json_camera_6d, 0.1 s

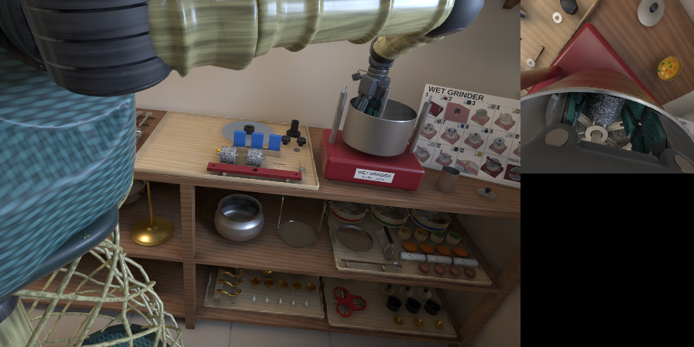R 358 -189 1126, -10 84 53, 90 -14 40, 63. Base. Camera 581, 10 -84 -54
{"arm": {"position": [0.358, -0.189, 1.126], "rotation": [-0.413, -0.522, 0.746, 0.905, -0.144, 0.401], "gripper": 0.063}, "base": [0.000, 0.000, 0.000]}

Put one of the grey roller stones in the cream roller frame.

{"arm": {"position": [0.357, -0.189, 1.126], "rotation": [-0.414, -0.524, 0.744, 0.904, -0.146, 0.401], "gripper": 0.070}, "base": [0.000, 0.000, 0.000]}
